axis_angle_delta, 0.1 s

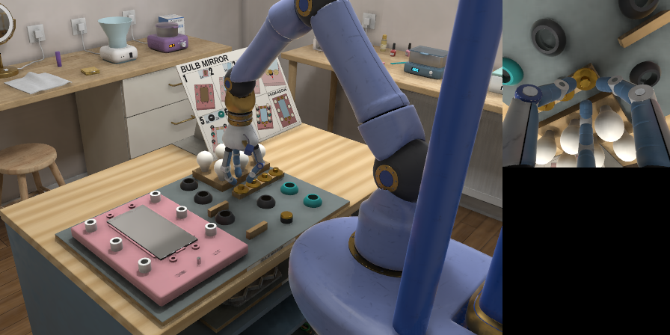R 510 -70 67, -1 0 -100, 88 47 -1, 30, tips 0 -23 147, 20 11 147, -20 11 146. Base. Camera -315 753 696, 61 -64 -46, -72 -69 1

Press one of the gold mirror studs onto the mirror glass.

position: 0.0 0.0 0.0; thumb: 0.0 0.0 0.0; index: 0.0 0.0 0.0; middle: -0.1 0.1 0.0
base: 0.0 0.0 0.0
